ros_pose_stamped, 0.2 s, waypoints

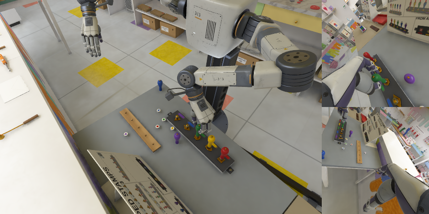R 540 -320 1112, 0 0 -100, 65 76 0, 96, tips 15 -12 123, 21 106 124, 4 106 125, -13 107 122, -28 104 102. L 489 271 962, 0 0 -100, -21 -98 0, 21, tips 16 -29 124, 23 -64 125, 6 -65 125, -10 -40 61, -21 -40 55. Base. Camera 885 500 1638, -42 -48 -77, -71 70 -5
right_pose: {position: {x: 0.5399, y: -0.3196, z: 1.1124}, orientation: {x: -0.344, y: -0.939, z: 0.000, w: 0.000}}
right_gripper: {position: 0.0960}
right_thumb: {thumb_x: 0.0150, thumb_y: -0.0120, thumb_z: 0.1231}
right_index: {index_x: 0.0211, index_y: 0.1057, index_z: 0.1242}
right_middle: {middle_x: 0.0040, middle_y: 0.1063, middle_z: 0.1253}
right_ring: {ring_x: -0.0125, ring_y: 0.1067, ring_z: 0.1216}
right_little: {little_x: -0.0281, little_y: 0.1044, little_z: 0.1022}
left_pose: {position: {x: 0.4890, y: 0.2712, z: 0.9620}, orientation: {x: -0.994, y: 0.106, z: 0.000, w: 0.001}}
left_gripper: {position: 0.0206}
left_thumb: {thumb_x: 0.0157, thumb_y: -0.0287, thumb_z: 0.1241}
left_index: {index_x: 0.0232, index_y: -0.0636, index_z: 0.1251}
left_middle: {middle_x: 0.0059, middle_y: -0.0649, middle_z: 0.1251}
left_ring: {ring_x: -0.0096, ring_y: -0.0402, ring_z: 0.0610}
left_little: {little_x: -0.0208, little_y: -0.0400, little_z: 0.0547}
base: {forward: 0.0000, left: 0.0000, turn_left: 0.000}

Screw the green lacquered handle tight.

right_pose: {position: {x: 0.5400, y: -0.3190, z: 1.1125}, orientation: {x: -0.343, y: -0.939, z: 0.000, w: 0.000}}
right_ring: {ring_x: -0.0126, ring_y: 0.1067, ring_z: 0.1216}
left_pose: {position: {x: 0.4879, y: 0.2719, z: 0.9611}, orientation: {x: -0.945, y: 0.327, z: 0.000, w: 0.001}}
left_gripper: {position: 0.0054}
left_thumb: {thumb_x: 0.0157, thumb_y: -0.0417, thumb_z: 0.1205}
left_index: {index_x: 0.0226, index_y: -0.0594, index_z: 0.1241}
left_middle: {middle_x: 0.0059, middle_y: -0.0589, middle_z: 0.1233}
left_ring: {ring_x: -0.0097, ring_y: -0.0402, ring_z: 0.0589}
left_little: {little_x: -0.0208, little_y: -0.0400, little_z: 0.0527}
base: {forward: 0.0000, left: 0.0002, turn_left: 0.000}
